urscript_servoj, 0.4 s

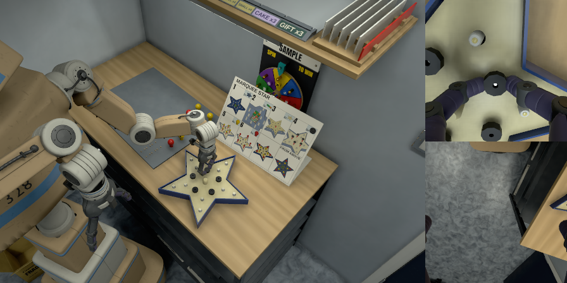R joints 128 -8 -99 78 -84 40 85, 346 -21 403, 0 0 -100, 0 100 0, 126, tips 0 -74 146, 0 74 147. L joints 29 11 38 65 -70 -100 -72, 396 443 43, 0 0 -100, 23 97 0, 16, tips 0 16 145, 0 -17 145. Torso joints 666. Base. Camera 718 -253 1158, -25 58 -77, 91 41 1
servoj([2.2391, -0.1394, -1.7295, 1.3690, -1.4645, 0.6954, 1.4917]) # right
rq_move(0) # right
set_thumb([0.000, -0.074, 0.146]) # right
set_index([0.000, 0.074, 0.147]) # right
servoj([0.5012, 0.1964, 0.6674, 1.1283, -1.2224, -1.7433, -1.2577]) # left
rq_move(222) # left
set_thumb([0.000, 0.016, 0.145]) # left
set_index([0.000, -0.017, 0.145]) # left
set_torso([0.666])
set_base([0.000, 0.000, 0.0000])

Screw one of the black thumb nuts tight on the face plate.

servoj([0.5023, 0.1936, 0.6738, 1.1297, -1.2271, -1.7497, -1.2620]) # left
rq_move(209) # left
set_thumb([0.000, 0.020, 0.145]) # left
set_index([0.000, -0.020, 0.145]) # left
